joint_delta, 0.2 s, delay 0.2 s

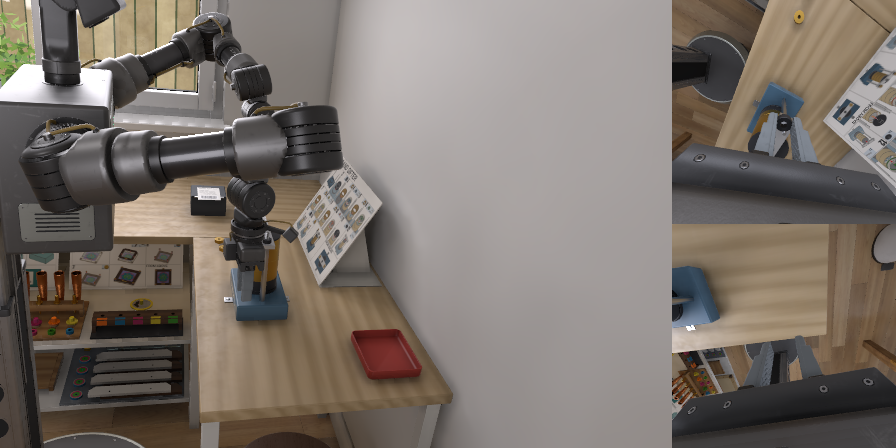R joints 108 25 -114 135 -67 0 17, 380 -181 962, 0 0 -100, 1 -100 0, 32. L joints 118 28 -116 118 -69 16 97, 469 206 1031, 0 1 -100, 98 18 0, 20. Torso joints 755. Base. Camera 161 -1164 1556, 35 85 -39, 94 -32 13

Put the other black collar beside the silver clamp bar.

R500500500501500500502500 L469445504453513488512491 B500500500
